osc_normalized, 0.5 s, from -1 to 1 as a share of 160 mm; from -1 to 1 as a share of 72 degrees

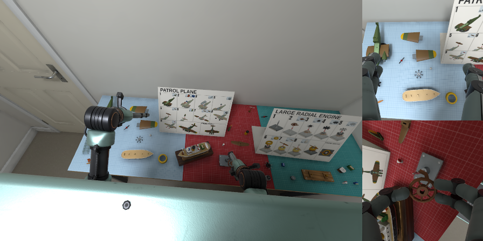R 325 -241 113, 48 -2 -88, -82 -39 -43, 35, tips 0 -28 130, 12 24 131, -12 25 130. L 458 261 318, 61 6 -79, -2 -100 -9, 126, tips 0 75 145, 12 -74 147, -12 -74 147. Base. Camera 116 5 863, 51 4 -86, 8 -100 0

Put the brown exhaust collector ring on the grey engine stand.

[0.218, -0.016, -0.102, 0.030, 0.312, 0.009, 0.68, 0.000, 0.008, -0.005, 0.000, 0.000, 0.000, 0.000, 0.000, 0.000, 0.010, -0.001, -0.004, 0.000, 0.000, 0.000, -1.00, 0.000, 0.000, 0.000, 0.000, 0.000, 0.000, 0.000, 0.000, 0.000, 0.000, 0.000, 0.000]
